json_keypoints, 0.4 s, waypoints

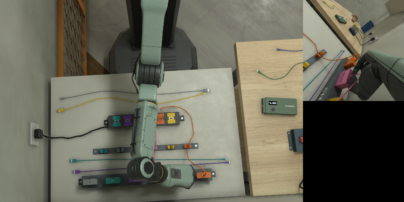R 730 66 952, 28 13 -95, -1 99 13, 0, tips 22 45 129, 25 66 131, 8 54 75, -14 52 67. Base. Camera 684 -53 2269, -20 1 -98, 5 100 0
{"arm": {"points": [696.3, 51.0, 1066.3, 729.6, 56.3, 950.7, 729.5, 76.1, 953.3], "thumb": [22.1, 45.0, 128.7], "index": [25.0, 65.5, 130.7], "middle": [8.2, 53.8, 75.4], "ring": [-13.5, 52.1, 67.4]}, "base": [0.0, 0.0, 0.000]}

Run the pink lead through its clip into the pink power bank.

{"arm": {"points": [695.5, 52.2, 1056.0, 728.4, 57.1, 940.2, 728.3, 77.1, 942.8], "thumb": [24.2, 61.0, 120.0], "index": [27.7, 51.5, 122.2], "middle": [8.2, 53.7, 75.7], "ring": [-13.5, 51.5, 67.3]}, "base": [-0.1, 0.0, 0.000]}
